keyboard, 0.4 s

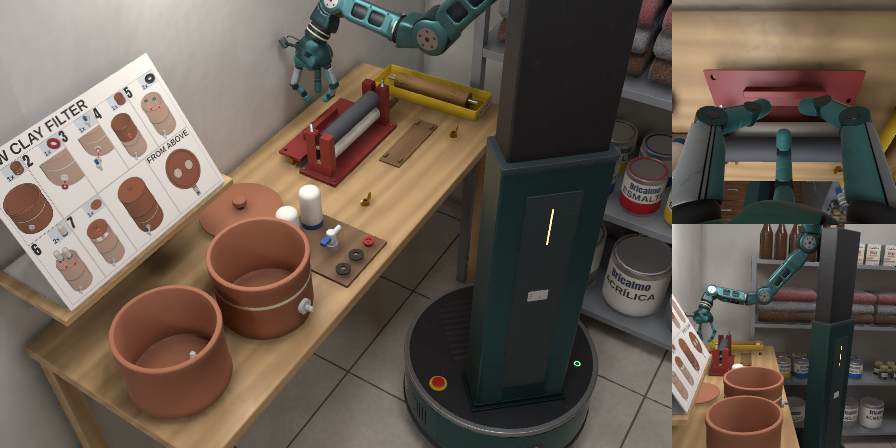R -110 1104 1670, 0 100 0, 90 0 43, 36, tips 0 -25 152, 24 14 152, -23 13 152. Base. Camera 2021, -4 68 73, 100 6 0

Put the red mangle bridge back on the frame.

> f44 w1 x1 thumb 0 -7 3 index 5 3 4 middle -5 3 3
